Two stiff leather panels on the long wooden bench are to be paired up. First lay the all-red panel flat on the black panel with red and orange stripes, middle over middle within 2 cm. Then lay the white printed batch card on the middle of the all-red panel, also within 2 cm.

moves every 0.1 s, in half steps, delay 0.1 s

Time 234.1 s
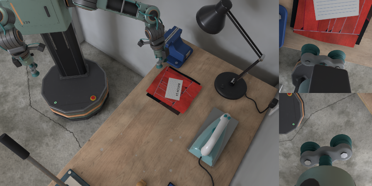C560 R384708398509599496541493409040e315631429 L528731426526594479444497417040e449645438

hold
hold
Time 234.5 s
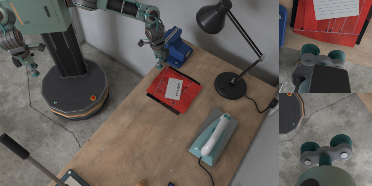C560 R384708397509599496541493409040e315631429 L528731426525595480444497417040e449645438

hold
hold
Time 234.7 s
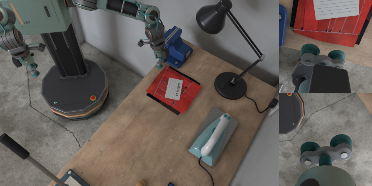C560 R384708397509599496541493409040e315631429 L528731426525595480444497417040e449645438

hold
hold
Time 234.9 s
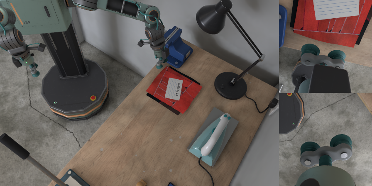C560 R384708397509599496541493409040e315631429 L528731426525595480444497417040e449645438

hold
hold
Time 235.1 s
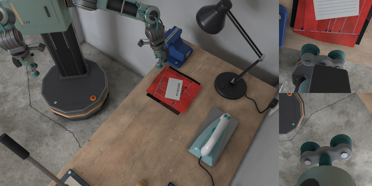C560 R384708397509599496541493409040e315631429 L528731426525595480444497417040e449645438

done
